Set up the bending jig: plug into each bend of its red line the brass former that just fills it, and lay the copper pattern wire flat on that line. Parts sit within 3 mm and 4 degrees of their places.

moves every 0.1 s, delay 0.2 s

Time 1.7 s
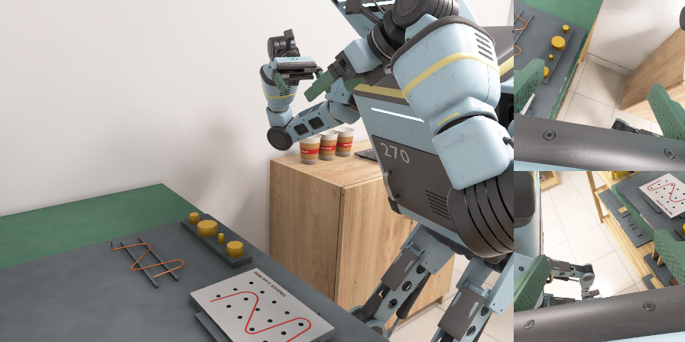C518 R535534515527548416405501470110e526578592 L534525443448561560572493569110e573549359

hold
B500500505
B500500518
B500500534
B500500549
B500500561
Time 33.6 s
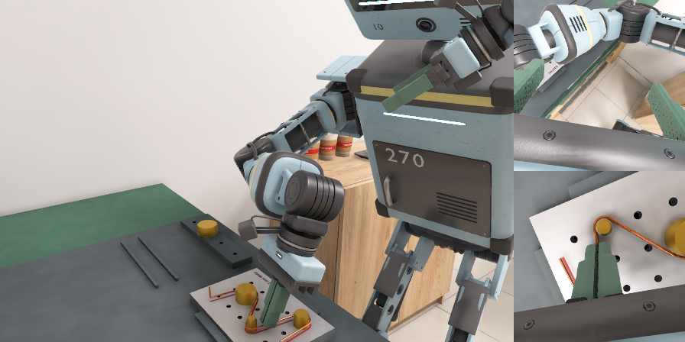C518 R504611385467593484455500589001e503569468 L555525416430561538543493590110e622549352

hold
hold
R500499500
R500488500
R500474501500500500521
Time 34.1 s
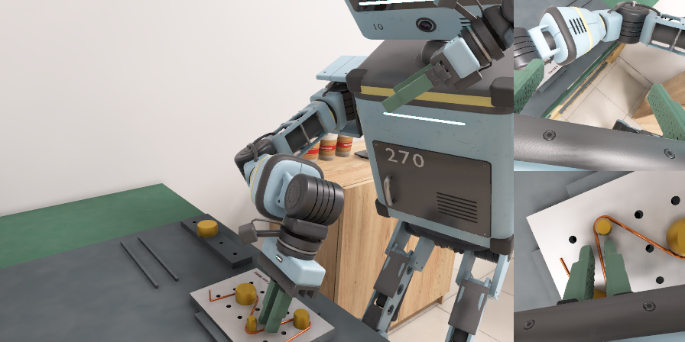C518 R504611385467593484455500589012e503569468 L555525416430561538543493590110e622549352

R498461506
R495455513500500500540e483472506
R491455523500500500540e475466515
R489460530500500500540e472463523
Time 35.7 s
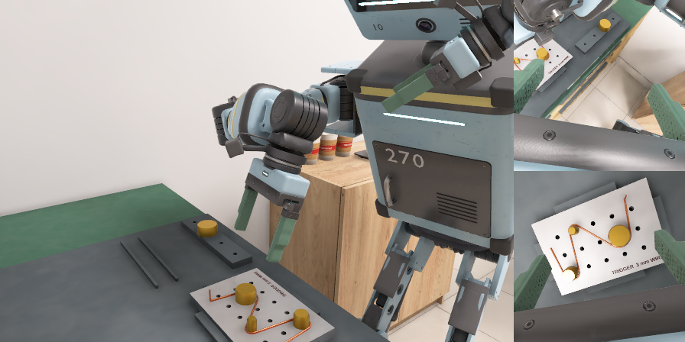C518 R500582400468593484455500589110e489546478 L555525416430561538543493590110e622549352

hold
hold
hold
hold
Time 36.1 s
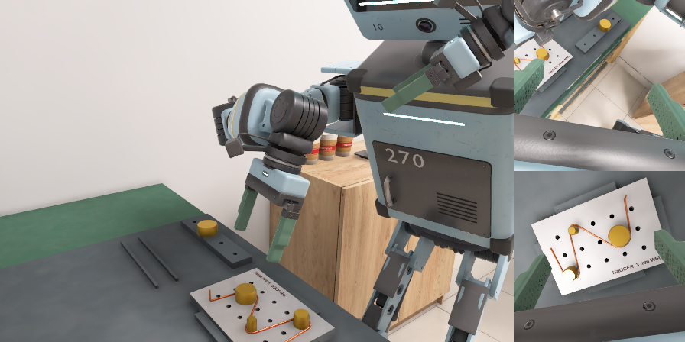C518 R500582400468593484455500589110e489546478 L555525416430561538543493590110e622549352

done
